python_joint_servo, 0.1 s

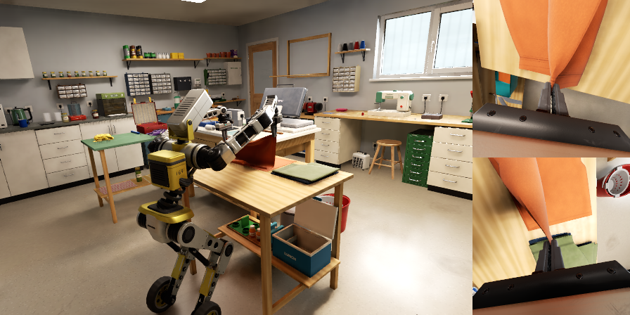R joints 128 28 -117 56 -62 98 -53, 552 -254 212, 9 -2 -100, 97 -24 9, 3. L joints 112 14 -108 37 112 -94 -82, 612 184 138, 9 -2 -100, -97 24 -9, 4. Torso joints 234. Base. Camera -891 -1073 549, 76 59 -27, 60 -80 -5
right.servo_j([2.228, 0.485, -2.043, 0.969, -1.078, 1.715, -0.933])
right.gripper.move(0.003)
left.servo_j([1.953, 0.244, -1.890, 0.651, 1.954, -1.647, -1.434])
left.gripper.move(0.004)
torso.move(0.234)
base.move(0.000, 0.000, 0.000)

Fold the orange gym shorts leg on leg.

right.servo_j([2.201, 0.491, -2.046, 0.974, -1.110, 1.656, -0.948])
right.gripper.move(0.000)
left.servo_j([1.935, 0.239, -1.884, 0.639, 1.942, -1.610, -1.439])
left.gripper.move(0.000)
